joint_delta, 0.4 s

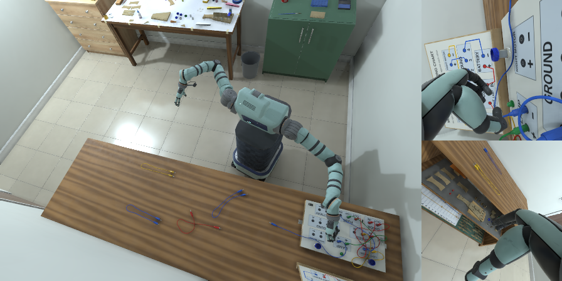R joints -62 56 99 122 132 -89 15, 244 -550 192, -1 -15 -99, 100 -1 -1, 81, tips 13 -10 103, 18 89 104, 3 90 105. L joints 12 73 26 87 58 -63 -6, 531 700 90, 15 72 -68, -99 12 -9, 16, tips 14 -20 91, 14 -59 92, 5 -36 59. Torso joints 119. Base. Camera 871 316 1446, -32 -35 -88, -55 83 -13

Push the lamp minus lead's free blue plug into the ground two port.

R500501498500499501500500 L506415580646449505665498t501499500i500501501m500500502 B500500500
